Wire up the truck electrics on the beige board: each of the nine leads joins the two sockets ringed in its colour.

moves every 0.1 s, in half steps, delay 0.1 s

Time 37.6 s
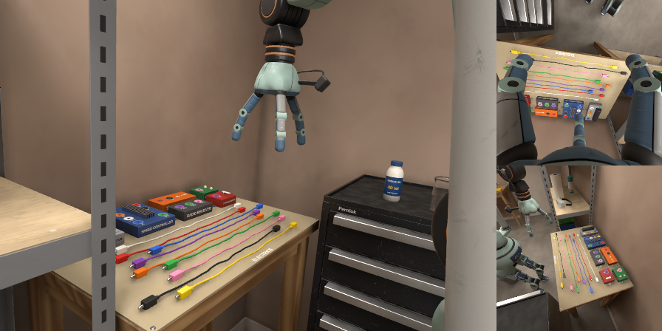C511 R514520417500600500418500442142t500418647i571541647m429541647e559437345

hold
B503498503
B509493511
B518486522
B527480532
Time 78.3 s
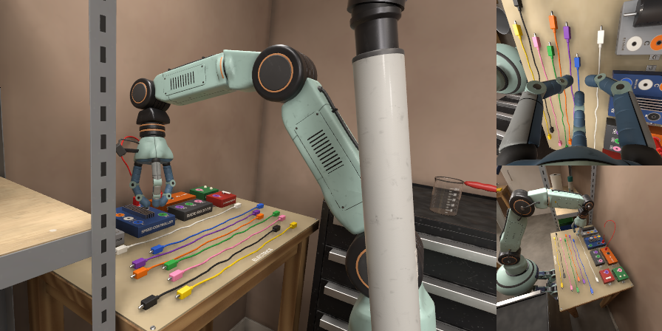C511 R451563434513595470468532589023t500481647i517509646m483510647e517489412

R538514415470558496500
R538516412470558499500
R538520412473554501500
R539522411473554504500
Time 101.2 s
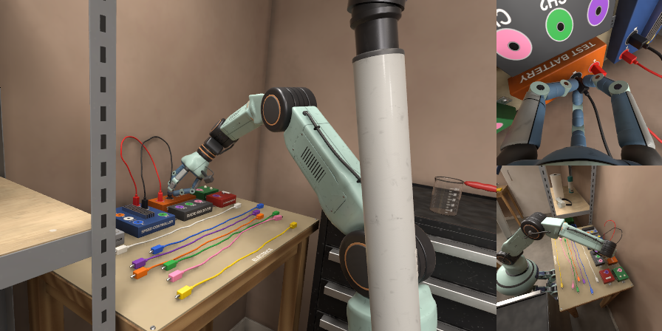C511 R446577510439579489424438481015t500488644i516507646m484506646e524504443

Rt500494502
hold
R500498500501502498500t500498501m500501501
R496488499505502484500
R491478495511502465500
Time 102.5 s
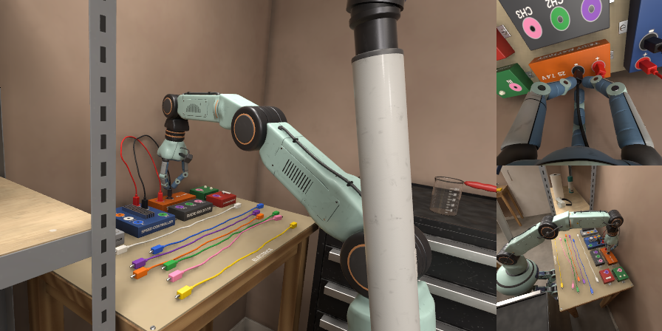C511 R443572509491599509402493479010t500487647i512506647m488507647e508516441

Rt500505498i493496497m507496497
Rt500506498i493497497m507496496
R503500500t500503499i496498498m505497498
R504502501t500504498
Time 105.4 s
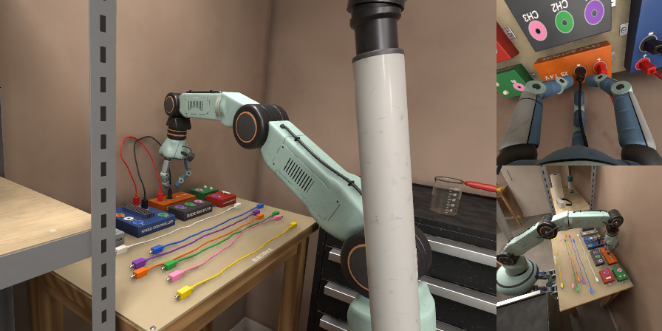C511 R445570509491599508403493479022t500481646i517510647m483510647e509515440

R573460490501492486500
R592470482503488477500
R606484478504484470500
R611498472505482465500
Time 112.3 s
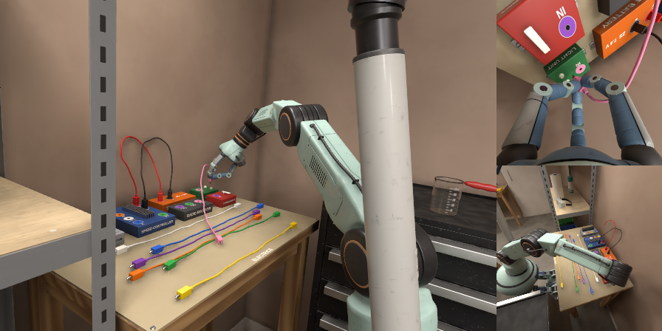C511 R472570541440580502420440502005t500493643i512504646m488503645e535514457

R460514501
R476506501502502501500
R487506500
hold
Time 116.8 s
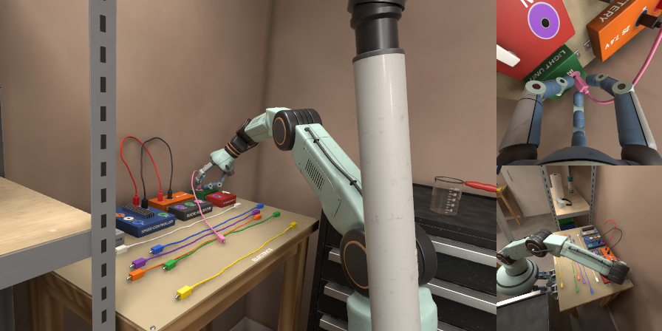C511 R465577541439579503421439505024t500481646i518510646m482510647e531516457

R488480495520508457500
R485480496522508448500t500504500i496498500m505498500
R484486497522508451500
R486492499519506458500t500504500i491495500m505497499
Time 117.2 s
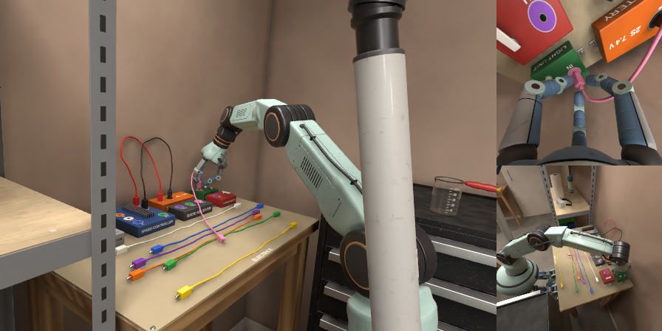C511 R464573540463592516407463502023t500481646i518510646m483510647e525515452

R493496499512504473500t500504500i496498500m505497499
Rt500504500i496498500m504497500
R500500500t500504500i497498500m504498500
Rt500502499i495497498m503498498
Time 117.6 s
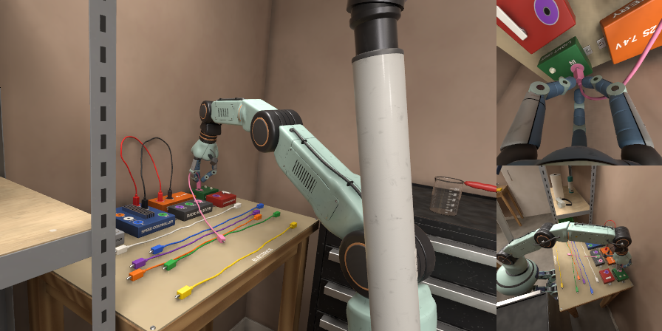C511 R463572541483595525402482503011t500487646i512507647m489507646e519518451

Rt500505498i491495496m507496496
hold
R503502500
R504502501
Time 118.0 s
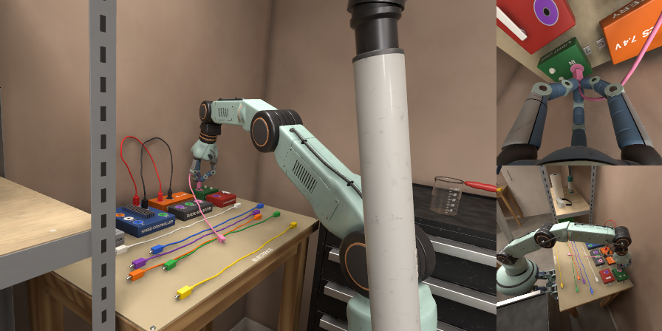C511 R463572541483595525402482503004t500490645i509505646m491504645e519518451

R504504501
R503506503
R502512501
R502518501
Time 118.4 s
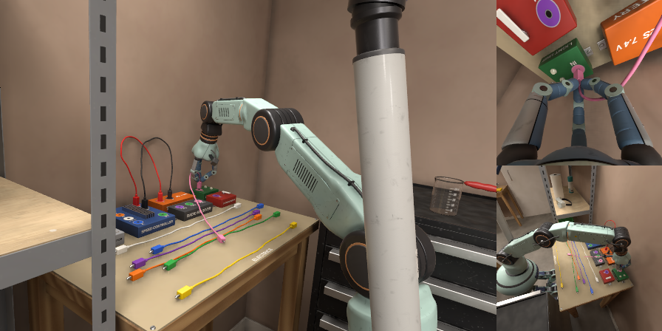C511 R463572540483595525402481503004t500491645i508507646m491504645e519517450

R502522501
R499528502t500504499i493494496m507497497
R499532502t500504498i492493495m508496496
R499534502t500505497i491492494m510496495
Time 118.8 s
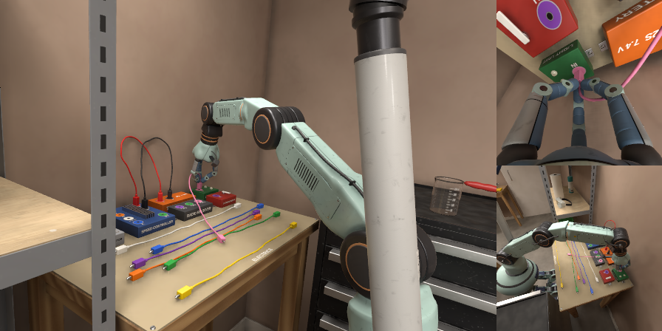C511 R464573540482595526402481503004t500491645i507507646m491504645e519516450

R499520502
R497510503t500507497i489491493m512494494
R499502504t500508496i488490492m513494493
R500496503
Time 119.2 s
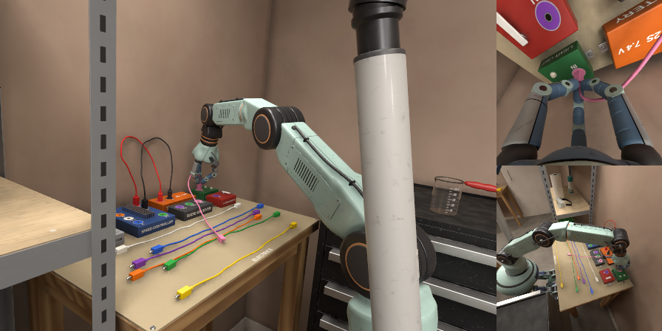C511 R464574540483595526402481503004t500491645i507507646m491504645e519516450

R499494502t500504498i493493495m508497496
R499492502t500496500i502499498m499502500
Rt500491502i508504501m493506502
R500494500t500490502i509505501m491507502
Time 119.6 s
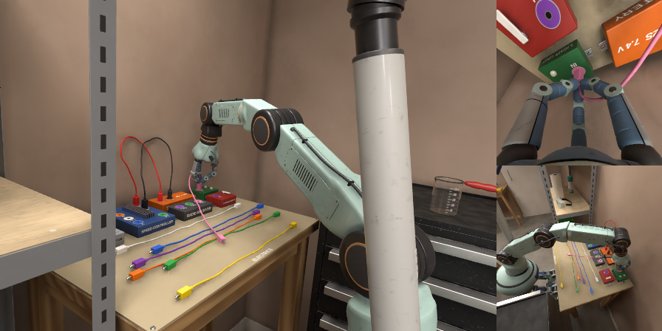C511 R463574541483595525402482503003t500490645i508505645m491503645e519517451

Ri510506502
Rt500497500i507504501
Ri505503501m499500500
hold
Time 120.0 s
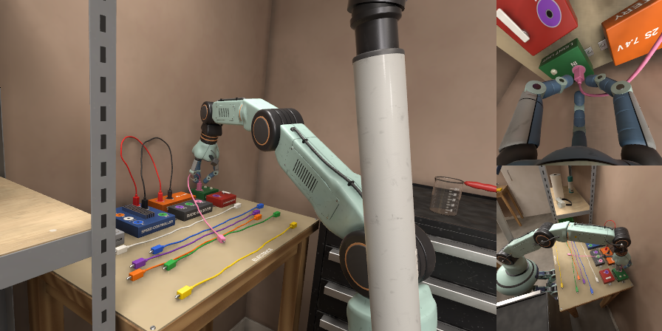C511 R463573541483595525402482503024t500480647i517510647m483510647e519517450

hold
R500496500i501500500
R501488498i499500500
R511474493i499499500
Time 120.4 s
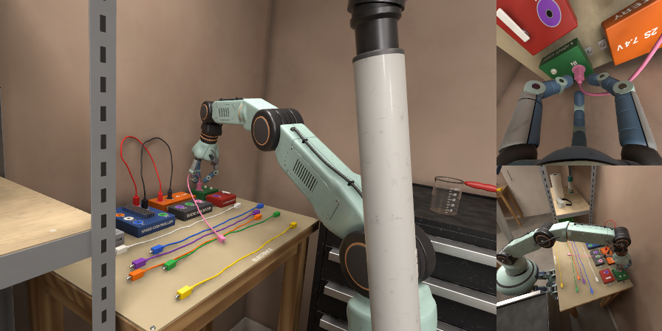C511 R463572541483595525402482503025t500480646i520511647m483510647e519517450

R520460482500502500500i498499500
R527456457496510492500i498499500
R530460432493518484500i498499500
R528472409489526476500
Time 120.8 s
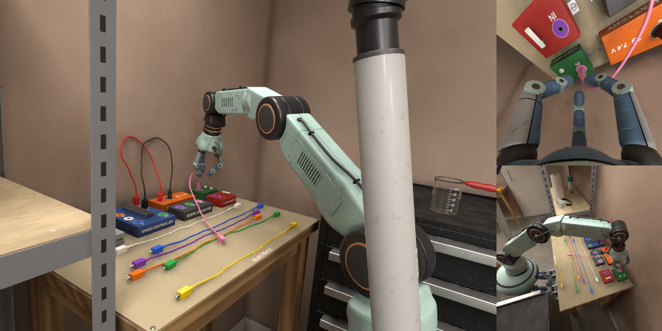C511 R468564534488596525401485508024t500480646i518510647m483510647e521510446

R525486399484534469500
R521500398481540466500
R519508401478542467500
R516512402474544468500
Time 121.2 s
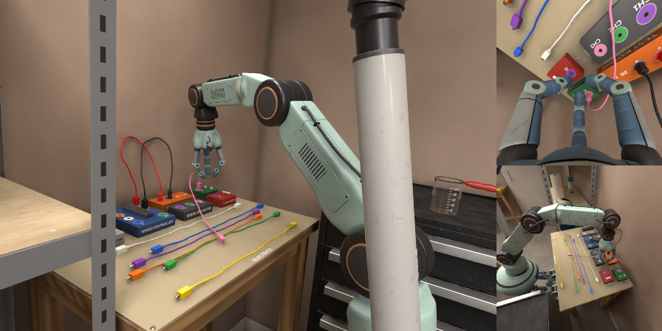C511 R474562513514598513406508533023t500480646i517509647m483509647e520501436

R513516405471546469500
R513520408468546469500
R515522409467546473500
R516524407465546477500
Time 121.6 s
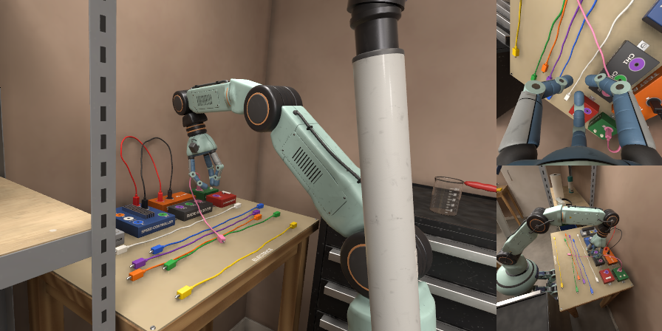C511 R478565491535593485427536557023t500480646i517509647m483509647e514505435

R518528406465546479500
R516532407467544481500
R518534411469540485500
R518538421473532488500
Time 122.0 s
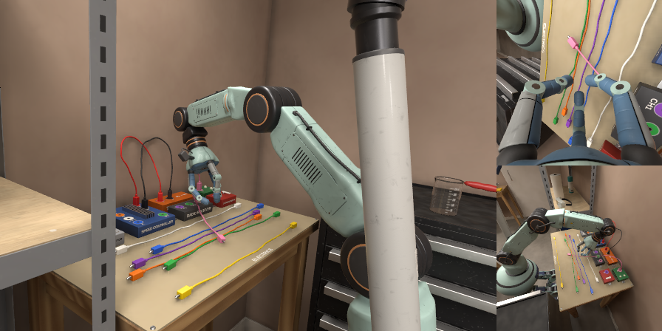C511 R481571471537580453454560565023t500480646i517509647m483509647e514505436

R515540437479526494500
R510536459487516497500
R507530475494508498500
R503518487
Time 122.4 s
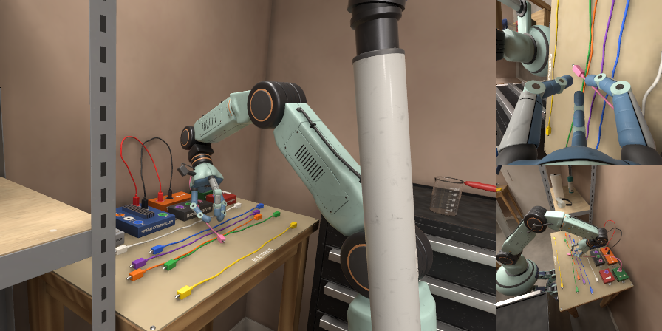C511 R484578458532571438467570563023t500480646i517509647m483509647e516503435

R501506496
hold
hold
hold
R505502491
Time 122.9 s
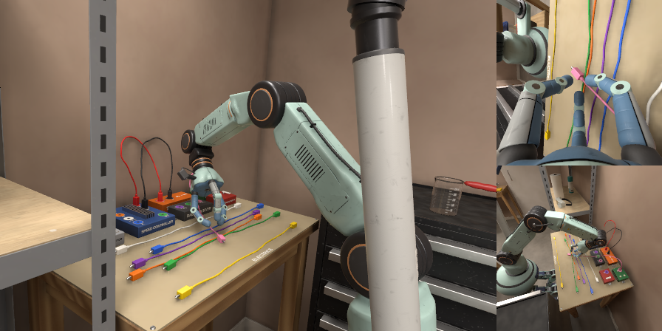C511 R485580457532571437468570564023t500480646i517509647m483509647e516502434

R514504480500502500500
R517506473500504500500
R518508471500504500500
R516514474498504499500
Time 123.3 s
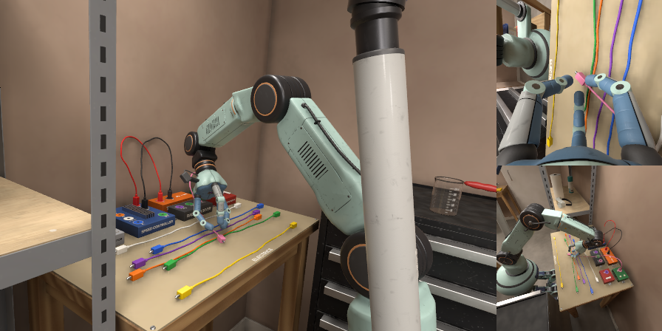C511 R487581453530571437469570564023t500480646i517509647m483509647e518499432

R513516477
R511516483
R507516488
R504514493
